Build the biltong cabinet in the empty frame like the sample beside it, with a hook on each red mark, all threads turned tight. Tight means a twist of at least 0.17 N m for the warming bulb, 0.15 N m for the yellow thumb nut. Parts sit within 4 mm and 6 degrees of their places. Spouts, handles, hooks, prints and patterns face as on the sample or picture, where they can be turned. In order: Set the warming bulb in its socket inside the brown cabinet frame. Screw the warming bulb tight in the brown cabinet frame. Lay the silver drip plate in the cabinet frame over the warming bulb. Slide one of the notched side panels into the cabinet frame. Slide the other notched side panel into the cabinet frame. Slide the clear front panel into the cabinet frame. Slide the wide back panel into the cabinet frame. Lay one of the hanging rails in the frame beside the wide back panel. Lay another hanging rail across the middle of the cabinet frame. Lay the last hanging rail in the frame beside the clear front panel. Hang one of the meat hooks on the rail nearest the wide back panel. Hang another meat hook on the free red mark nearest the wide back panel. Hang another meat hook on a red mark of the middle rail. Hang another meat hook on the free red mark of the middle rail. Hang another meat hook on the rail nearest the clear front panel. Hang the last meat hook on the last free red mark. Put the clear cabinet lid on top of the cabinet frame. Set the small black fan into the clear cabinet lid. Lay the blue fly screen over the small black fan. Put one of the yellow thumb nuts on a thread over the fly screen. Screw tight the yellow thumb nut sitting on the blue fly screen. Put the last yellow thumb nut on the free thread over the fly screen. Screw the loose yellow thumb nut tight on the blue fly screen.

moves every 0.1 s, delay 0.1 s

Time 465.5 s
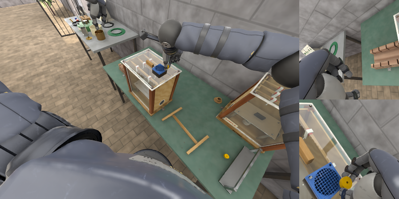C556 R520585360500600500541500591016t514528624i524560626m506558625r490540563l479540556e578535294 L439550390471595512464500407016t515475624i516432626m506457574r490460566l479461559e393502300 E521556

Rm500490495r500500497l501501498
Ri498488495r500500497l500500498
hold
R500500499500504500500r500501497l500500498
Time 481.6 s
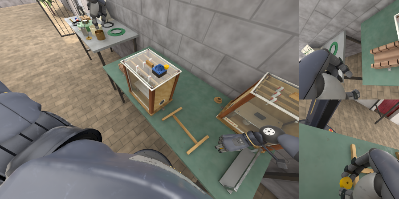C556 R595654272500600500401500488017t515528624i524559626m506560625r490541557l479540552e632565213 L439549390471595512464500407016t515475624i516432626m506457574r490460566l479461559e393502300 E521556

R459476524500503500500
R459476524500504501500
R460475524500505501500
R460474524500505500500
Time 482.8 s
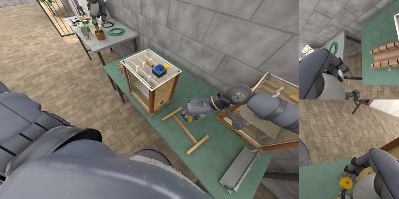C556 R545618302500600500401500512017t515528624i524559626m506560625r490542556l478541551e627562247 L439549390471595512464500407016t515475624i516432626m506457574r490460566l479461559e393502300 E521556

R466464521500507501500e485480534
R467465522500507501500
R468466524500507500500
R469466527501507500500
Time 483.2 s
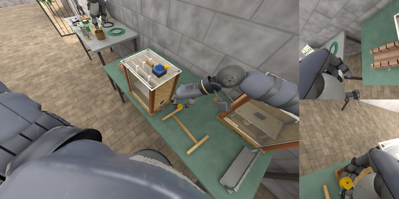C556 R531602312500600499403500523017t515528624i524559626m506560625r490542556l478541551e620555261 L439549390471595512464500407016t515475624i516432626m506457574r490460566l479461559e393502299 E521556

R470467529501506500500
R471470532500506500500
R473473536500505500500e470483529
R475476539500504501500e468483527
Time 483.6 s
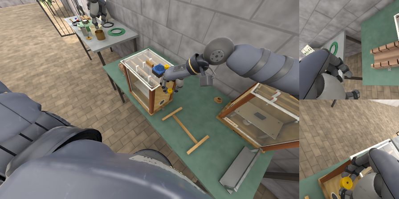C556 R518589325500600499405501532017t515528624i524559626m506560625r490542556l478541551e609547276 L439549390471595512464501407016t515475624i516432626m506457574r490460566l479461559e393502300 E521556

R477479542501503501500e467488525
R479483545501502500500
R481486546
R484491545
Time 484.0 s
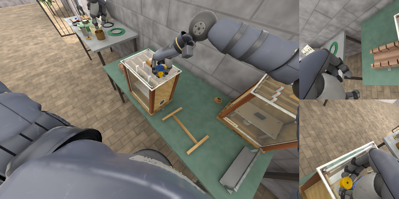C556 R508580344500600499406500535017t515528624i524559626m506560625r490542556l478541551e595542287 L439549390471595512464501407016t515475624i516432626m506457574r490460566l479461559e393502300 E521556

R486496539
R489501531
R494506519
R498508510
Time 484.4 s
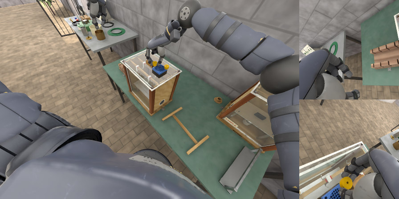C556 R503579359500600499406500535017t515528624i524559626m506560625r490542556l478541551e579542295 L439549390471595512464501407016t515475624i516432626m506457574r490460566l479461559e393502299 E521556

R500505504
hold
hold
hold
R499501499500500499500
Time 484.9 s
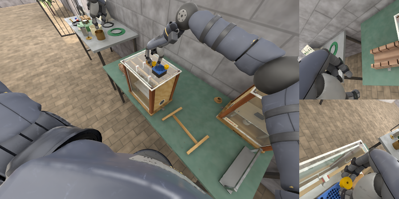C556 R502581361500600500406500535017t515528624i524559626m506560625r490542556l478541551e577544296 L439549390471595512464501407016t515475624i516432626m506457574r490460566l479461559e393502299 E521556

R499502499498500499500
R499502500498500499500
R499502500499500499500
R499503499
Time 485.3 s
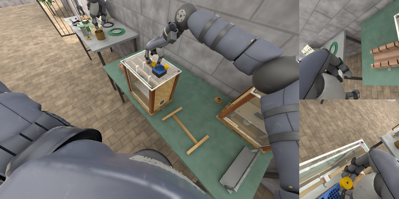C556 R502582361501600498407502536017t515528624i524559626m506560625r490542556l478541551e575544296 L439549390471595512464500407016t515475624i516432626m506457574r490460566l479461559e393502299 E521556

R500503499
R500503500
R500503500
R500504500
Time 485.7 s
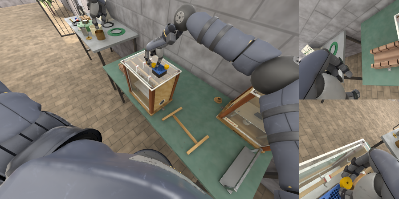C556 R502583361502600498407502535017t515528624i524559626m506560625r490542556l478541551e575544296 L439549390471595512464500407016t515475624i516432626m506457574r490460566l479461559e393502300 E521556

R500504500e500497500
Re500496500
Rt502512497m500496499r500501499
hold
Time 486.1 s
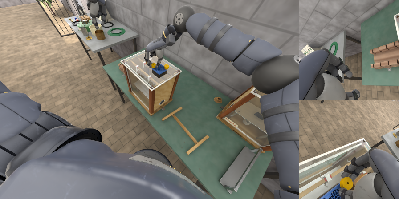C556 R502584361502600498407502535017t515528624i524559625m506560625r490542556l478541551e575544296 L439549390471595512464501407016t515475624i516432626m506457574r490460566l479461559e393502300 E521556

hold
Rt501511497r500501500
Rt501505499i499498499m500498499
Rt500499500i500501500m500501500r500499500
Rt500498500i500502500m500502500r500499500
Rt500497500i500503500m500503500
Rt500497500i500504500m500504500
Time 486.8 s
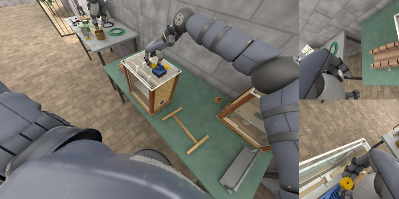C556 R502584361502600498407502535020t515526624i524560625m506561625r490542556l478541551e575544296 L439549390471595512464500407016t515475624i516432626m506457574r490460566l479461559e393502300 E521556

hold
Rt500501500i500505500m500504500r500498503l501498503
Rt500503500r500499506l500498505
Rr500499505l500499504
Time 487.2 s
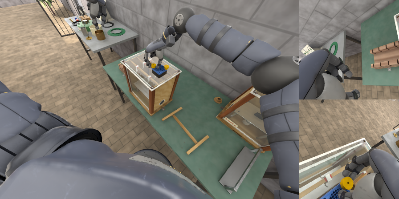C556 R502585361502600498407502535026t515524624i524564625m506566625r490541557l478541551e575544296 L439549390471595512464500407016t515475624i516432626m506457574r490460566l479461559e393502299 E521556

Rl500500502
Rr500500502l501500502
Rr500500502
R500500499t499501500r500500502
R496500492501500501500r500500502l500500502
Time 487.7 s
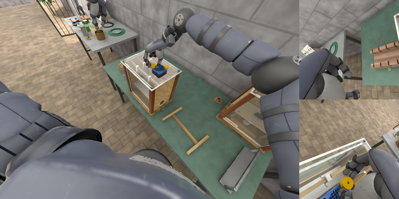C556 R502585361502600498407502535026t516526624i524567625m506567625r490541563l479539557e575544296 L439549390471595512464500407016t515475624i516432626m506457574r490460566l479461559e393502299 E521556

R492500482502500502500r500500502
R501500483
R517500492
R523500509r500500501l500500501
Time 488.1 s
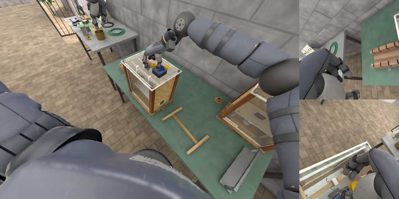C556 R501585355500600500407500535026t515527624i524567625m506567625r490540565l478539559e580544295 L439549390471595512464501407016t515475624i516432626m506457574r490460566l479461559e393502300 E521556

R519501525500500500500
R507502531m499493498
R494502528m499489498
R483501511i498494499m499496499 L503500501
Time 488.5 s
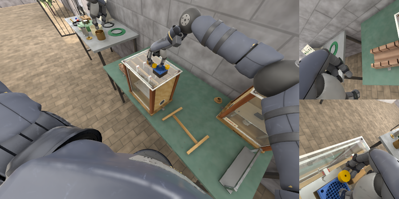C556 R506585364500600500406500535028t515527624i525570626m507568625r490540566l478539559e579546296 L439549390471595512464501407016t515475624i516432626m506457574r490460566l479461559e393502300 E521556

R476499491m499500500e491493502
R482498475m500502500l501500500 L499499498
R494499467t503502500
R507499473t510505500
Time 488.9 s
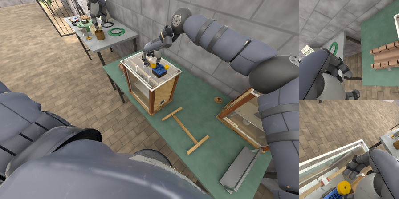C556 R499585360501600500407500536032t506520625i523567625m506567625r490541566l479539560e574544296 L439549390471595512464500407016t515475624i516432626m506457574r490460566l479461559e393502299 E521556

R520499488t509508499i500501500
R523500509t502502499
R518501525t499500500
R507502531m499493499
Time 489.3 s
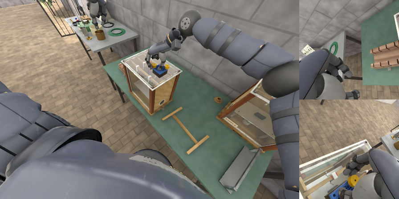C556 R505584358500600500406500535029t517527624i523567625m507575627r490541566l479539559e583545294 L439549390471595512464501407016t515475624i516432626m506457574r490460566l479461559e393502300 E521556

R495502528m499490498
R484501511i499494499m500497499 L503500501
R476499490i500498500e492494502
R482499475m500502500e509491497
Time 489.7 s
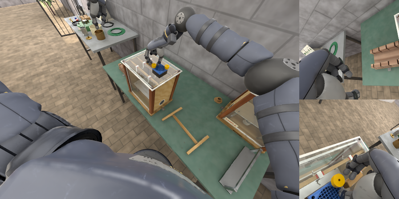C556 R501585365500600499406500535025t515526624i523567625m506566625r490541566l479539559e573546297 L439549390471595512464500407016t515475624i516432626m506457574r490460566l479461559e393502299 E521556

R494499468e522495493 L499499498
R507499473t510506500e526500491 L499499498
R519499488t508508499e522500492
R523501508t502502500
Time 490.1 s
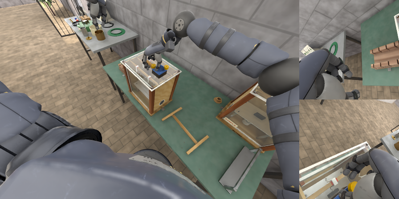C556 R501585356500600500406500535026t515526624i524567625m506567625r490541566l479539559e580544295 L439549390471595512464501407016t515475624i516432626m506457574r490460566l479461559e393502300 E521556

R519500525t499500500m500499500
R508501532m499494499
R494502528m499490498
R484502511i498494499m500497499 L503500501
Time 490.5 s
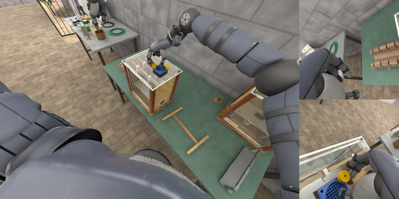C556 R506585364500600500406500535027t515527624i524570626m506568625r490541566l479539559e579545296 L439549390471595512464501407016t515475624i516432626m506457574r490460566l479461559e393502300 E521556

R477500490i500498500
R483499475m500501500
R493498468i500501500e521492493 L499499498
R506499473t509506500e524495492 L499499498
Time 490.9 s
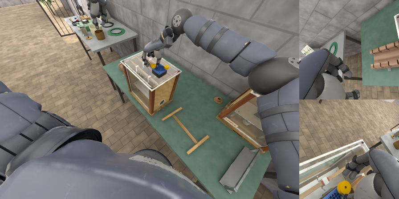C556 R499585360501600500407500536032t508520625i524566626m506567625r490541566l479539559e574545296 L439549390471595512464500407016t515475624i516432626m506457574r490460566l479461559e393502299 E521556

R520499488t507508500e523499491
R523500509t501502500
R519500526m500499500
R508501532m499494499
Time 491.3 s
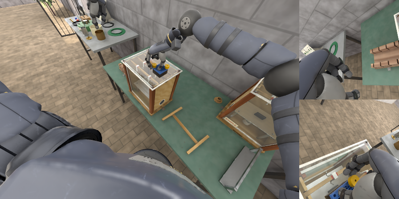C556 R505584358500600500406499535029t516528625i523567625m507575627r490541566l479539559e583544294 L439549390471595512464501407016t515475624i516432626m506457574r490460566l479461559e393502300 E521556

R495502528t499499500m499491498
R483502510i499494499 L503500501
R476500490m500499500
R482499475i500499500m500501500 L499499498
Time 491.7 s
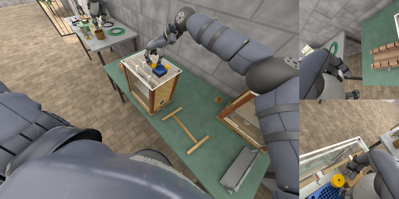C556 R501585365500600499406500535025t515526625i523567625m506566625r490541566l479539559e573545297 L439549390471595512464500407016t515475624i516432626m506457574r490460566l479461559e393502299 E521556

R494498468e522493493
R507499473t510506500 L499499498
R519499488t507508499
R515500506t502502499
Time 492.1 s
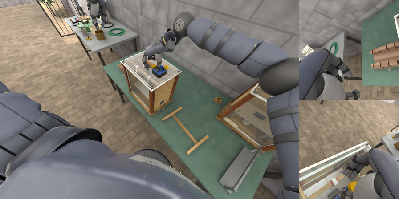C556 R501585356500600500406500535026t515526625i524567625m506567625r490541566l479539559e580544295 L439549390471595512464501407016t515475624i516432626m506457574r490460566l479461559e393502300 E521556

R500501519t499500500m500499500
R494501519
Rm500496499
Rm500499500
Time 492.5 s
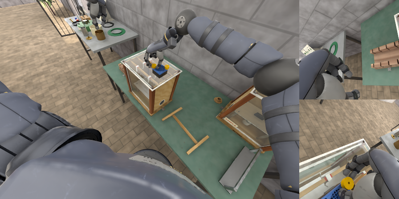C556 R502585361500600500406500535027t516525625i524567625m506567625r490541566l479539559e578545295 L439550390471595512464500407016t515475624i516432626m506457574r490460566l479461559e393502299 E521556

L501499498
hold
hold
R499501501
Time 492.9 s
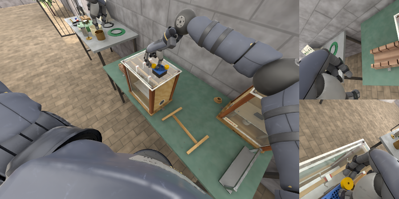C556 R502585361500600500407500535026t515526625i524567625m506567625r490541566l479539559e577545296 L439549390471595512464501407016t515475624i516432626m506457574r490460566l479461559e393502300 E521556

hold
R500500501
Rt500502499
hold
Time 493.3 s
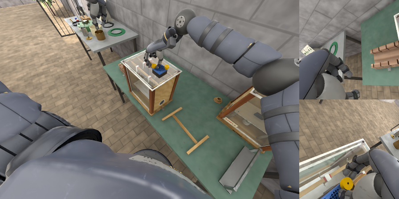C556 R502585361500600500407500536027t515525625i524567625m506567625r490541566l479539559e577545296 L439549390471595512464501407016t515475624i516432626m506457574r490460566l479461559e393502300 E521556

Rt499503499
R498500496
R493500487
R493499482
R507499488e514495494
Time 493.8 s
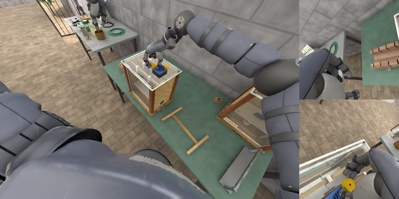C556 R501585359500600500407500536026t514526624i524567625m506567625r490541566l479539559e578545295 L439550390471595512464500407016t515475624i516432626m506457574r490460566l479461559e393502299 E521556

R521500500t500500501
R522500517t501499501
R515501529
R501502530m499491497
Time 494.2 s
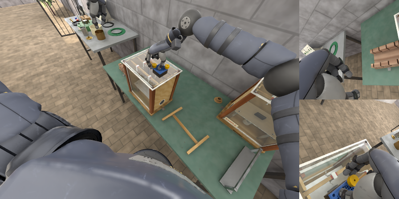C556 R505584359500600500406500535029t515527624i524567625m508575627r490541566l479539559e582544295 L439549390471595512464501407016t515475624i516432626m506457574r490460566l479461559e393502300 E521556

R489502520m499495498 L502501502
R478500500i499496499m500499500
R478499482i500499500
R488499471m500501501e516492495 L499499497
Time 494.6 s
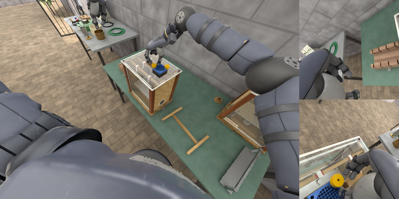C556 R501584365500600499406500535025t515527625i523567625m506566625r490541566l479539559e572545297 L439549390471595512464500407016t515475624i516432626m506457574r490460566l479461559e393502299 E521556

R501499469i500501500e526494491
R513499479t510508499e524499492 L499499498
R522500498e518503493
R521501518t500501500e501504500
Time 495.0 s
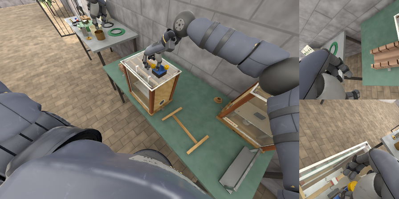C556 R501585356500600500406500535026t515526625i523567625m506567626r490541566l479539559e581544295 L439549390471595512464501407016t515475624i516432626m506457574r490460566l479461559e393502300 E521556

R515501530
R501502530m499491497
R489501520i499494499m500495498 L503500501
R479500500m500499500
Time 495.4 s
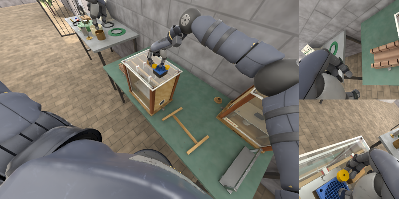C556 R506585365500600500406500535027t515527625i524570626m506568626r490541566l479539559e577546296 L439550390471595512464501407016t515475624i516432626m506457574r490460566l479461559e393502300 E521556

R478499482i500499500
R488499471e516493495 L498499498
R500499469
R513499480t510508499
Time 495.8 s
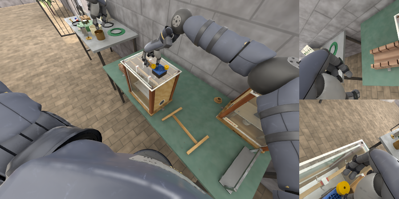C556 R499585360501600500407500536032t507520625i524567625m506567626r490541566l479539559e575544296 L439550390471595512464500407016t515475624i516432626m506457574r490460566l479461559e393502299 E521556

R523499498
R522501517t501501500
R515502530t499499500
R501503530m499491497
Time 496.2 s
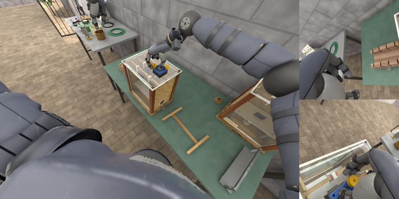C556 R505584359500600501406499535029t516528624i524567625m507575627r490541566l479539559e582545295 L439549390471595512464501407016t515475624i516432626m506457574r490460566l479461559e393502300 E521556

R489501520m500495498 L503500501
R479500500i499496499m500499499
R478499482i500499500m500501500e500494500
R488499471e516492495 L498499498
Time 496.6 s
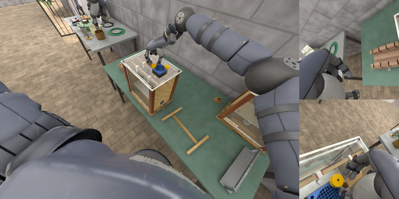C556 R501585365500600499406500535025t515526624i524567625m506566625r490541566l479539559e572546297 L439549390471595512464500407016t515475624i516432626m506457574r490460566l479461559e393502299 E521556

R500499469
R513499480t510508500
R523499498t504505500 L500499499
R522501517t501501500
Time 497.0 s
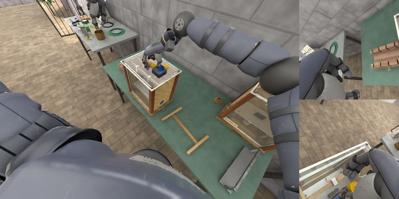C556 R501585356500600500406500535026t515526624i524567625m506567625r490541566l479539559e581544295 L439549390471595512464501407016t515475624i516432626m506457574r490460566l479461559e393502300 E521556

R515502530t499500500
R501502530m499490498
R489501520
R479500500i499496499m500499500e485495504 L502500500
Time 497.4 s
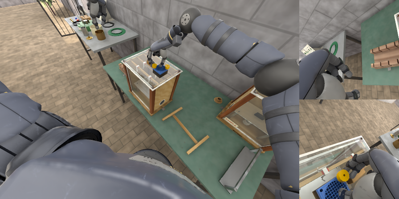C556 R506585365500600500406500535027t516527624i524570626m506568625r490541566l479539559e577546296 L439549390471595512464501407016t515475624i516432626m506457574r490460566l479461559e393502300 E521556

R478500483i500499500
R488499471 L499499498
R500499469i500501500
R513499480t510508500
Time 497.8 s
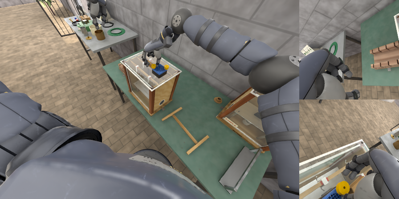C556 R499585360501600500407500536032t507520624i524566625m506567625r490541566l479539559e575544296 L439550390471595512464500407016t515475624i516432626m506457574r490460566l479461559e393502299 E521556

R523499498
R521500517t501501500
R514502530t499499500
R501503530m499491498e474500509
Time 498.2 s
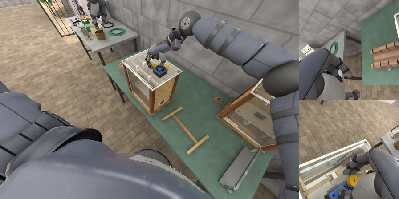C556 R505584359500600500406500535029t516527624i524567625m508575627r490541566l479539559e582545295 L439549390471595512464501407016t515475624i516432626m506457574r490460566l479461559e393502300 E521556

R490501520i499494499m499495499e474495508
R479499500m500499500e485496504 L502499500
R478499482i500499500m500501500
R488500471 L499499498
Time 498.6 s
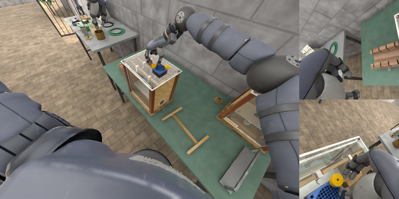C556 R501585365500600499407500535025t515526624i524567625m506566625r490541566l479539559e572544297 L439549390471595512464500407016t515475624i516432626m506457574r490460566l479461559e393502299 E521556

R501500469t506503500
R513499480t510508500
R523499498
R521500517t500501500
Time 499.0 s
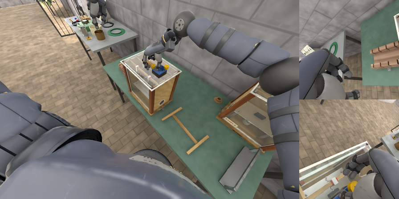C556 R501585356500600500406500535027t515525625i524567625m506567625r490541566l479539559e581544295 L439549390471595512464500407016t515475624i516432626m506457574r490460566l479461559e393502300 E521556

R514501530m499495499e486500505
R501502530m499490498
R490501521
R479501500m500499500 L502500500
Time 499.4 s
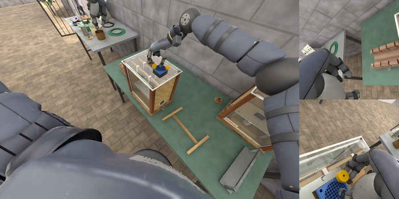C556 R506585365500600500406500535027t515527625i524570626m506567625r490541566l479539559e577545296 L439549390471595512464501407016t515475624i516432626m506457574r490460566l479461559e393502300 E521556

R478500482m500501500
R488499471 L499499498
R499499472
R506499492t510508499
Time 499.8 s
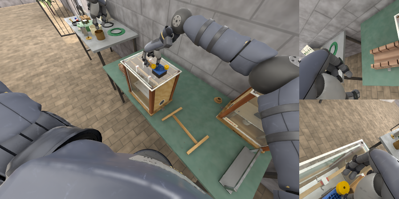C556 R499585360501600500407500536032t507520625i524567625m506567625r490541566l479539559e575544296 L439550390471595512464500407016t515475624i516432626m506457574r490460566l479461559e393502299 E521556

R510499512
R506501513t501501500
Rt499500500
R501500501t498500500
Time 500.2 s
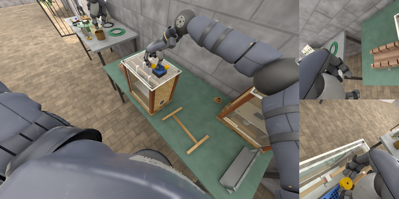C556 R502585361500600500406500535026t517526624i524567625m506567625r490541566l479539559e577545296 L439549390471595512464501407016t515475624i516432626m506457574r490460566l479461559e393502300 E521556

Rt498501500
Rt499500500i500495500m500495500
R500500499
R500501498i500495500m500495500
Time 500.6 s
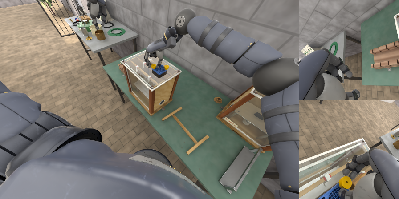C556 R502585361500600500406500535025t515526624i524566625m506566625r490540566l479539559e577545296 L439549390471595512464501407016t515475624i516432626m506457574r490460566l479461559e393502300 E521556

Ri500495500m500495500
Ri500495500m500495500
Rt500502500i500499500m500499500
R501500500500502500500t501515496i498494497m500494496r500500498l500500499e502496499
